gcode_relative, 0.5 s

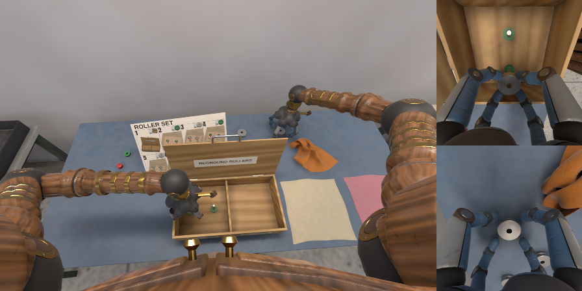R 725 -412 22, 0 0 -100, -71 71 0, 76, tips 0 -47 179, 48 0 179, 0 48 179, -48 0 179. L 307 107 109, 0 0 -100, -71 -70 0, 47, tips 0 33 178, 34 0 179, 0 -33 179, -33 1 179. Base. Camera 105 -6 924, 51 -3 -86, -7 -100 0

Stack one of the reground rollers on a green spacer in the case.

T1 G91 G1 X0.0 Y0.0 Z0.0 A0.0 B0.0 C0.0 S75.9
T2 G91 G1 X0.2 Y-0.1 Z-6.9 A0.0 B0.0 C0.0 S32.7
